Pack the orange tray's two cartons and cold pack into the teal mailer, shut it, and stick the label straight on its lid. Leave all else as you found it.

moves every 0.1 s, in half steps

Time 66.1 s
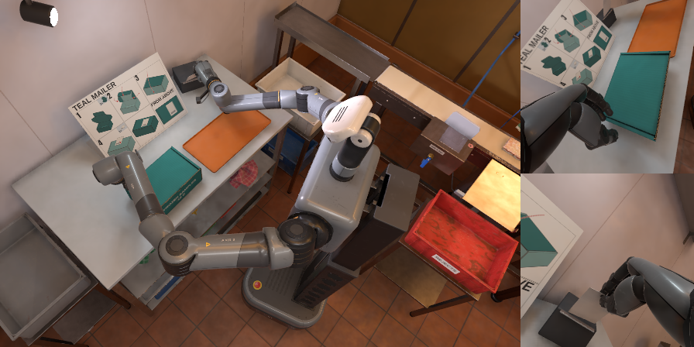C560 R453775536466571562466429562000t517539622i524551625m506554624r487548620e568748485 L411775395511596474519472406026t517475624i525432625m506432625r485431621e465709317

R516456402503494499500
R501472391501492498500e511508497
R492484380500492500500e495512490
R483492375500490500500e483520482 L500500500
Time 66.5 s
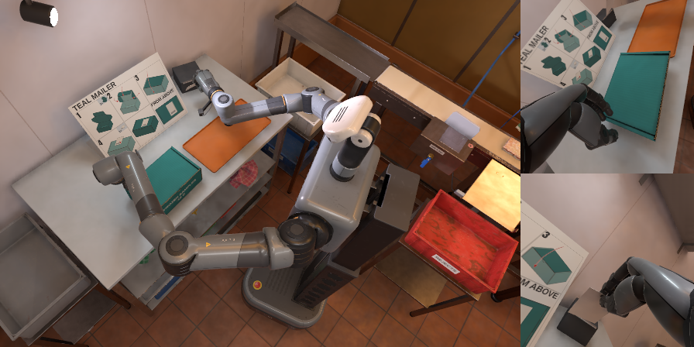C560 R455768513462570560462429559000t517539622i524551625m506554624r487549620e571750484 L411775395511596474519472406026t517475624i525432625m506432625r485431621e465709317

R480498373500488500500e474524477
R479496370500488500500e470524472
R479496370500488500500e465524469
R481498371500488500500e461524464
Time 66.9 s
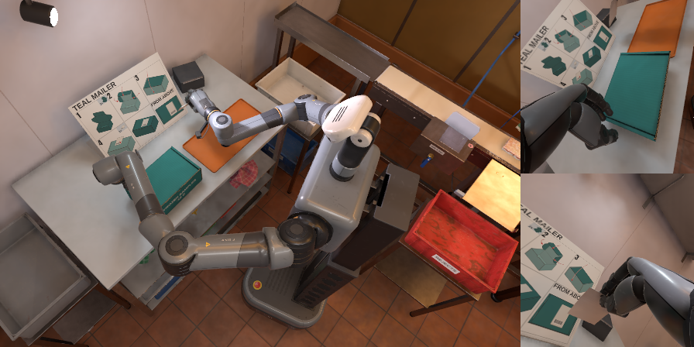C560 R450767485457570557457429556000t517539622i524551625m506554624r487549620e565756478 L411775395511596474519472406026t517475624i525432625m506432625r485431621e465708317

R480496373500488500500e458522462
R480496375500488500500e455520458
R480498375498486499500m500497498e453518455
R481496374498486499500e451516449
